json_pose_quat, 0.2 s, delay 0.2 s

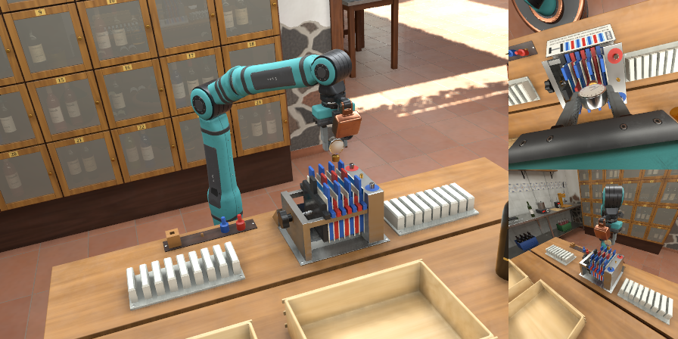R 455 355 1188, 0 -1 -100, -20 98 -1, 46. Base. Camera 1771 102 1829, -89 1 -46, 7 99 -12
{"arm": {"position": [0.455, 0.355, 1.188], "rotation": [0.001, -0.103, 0.995, -0.003], "gripper": 0.046}, "base": [0.000, 0.000, 0.000]}

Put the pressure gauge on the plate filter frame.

{"arm": {"position": [0.466, 0.428, 1.163], "rotation": [0.001, -0.102, 0.995, 0.000], "gripper": 0.036}}
